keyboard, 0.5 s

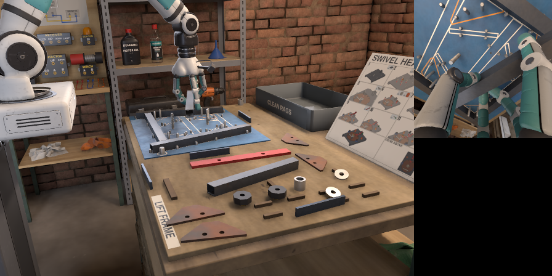R -73 274 1186, -1 100 3, -100 -1 -4, 20, tips 0 -20 146, 89 -29 145, 9 14 145, -9 14 145, -89 -29 145. Base. Camera 394, -1 33 94, 100 4 0

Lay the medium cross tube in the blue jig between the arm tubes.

> a7 f36 w10 q13 l1 x15 middle 2 0 0 ring -2 0 1
